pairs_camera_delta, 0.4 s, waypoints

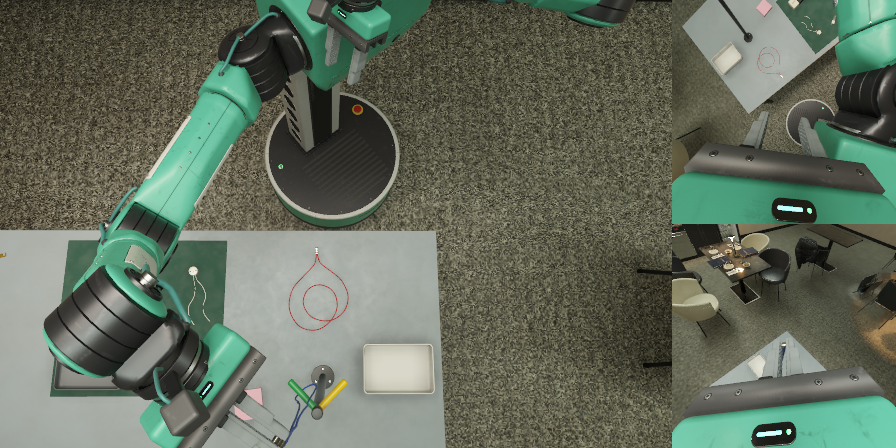R -68 220 478, 59 67 44, -56 74 -37, 7. L 11 -263 770, -14 52 84, -67 -68 31, 45. Camera 1325, 1 -20 -98

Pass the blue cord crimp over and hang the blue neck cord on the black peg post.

R: position x=+5 y=+39 z=+158 rotation rx=+14.5 ry=-12.8 rz=+12.2 grip=-7 | L: position x=-1 y=+0 z=+0
